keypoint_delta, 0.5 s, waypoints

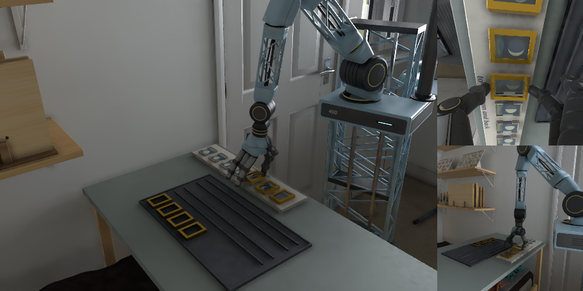R 115 828 1452, -10 99 5, -81 -6 -58, 76, tips 0 -52 176, 30 106 171, 0 47 178, -30 106 171. Base. Camera 882, -1 43 90, 100 3 0

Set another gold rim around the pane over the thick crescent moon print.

R486507506508496482532506499t500504500i500500500m500493500r500500499 B500500500
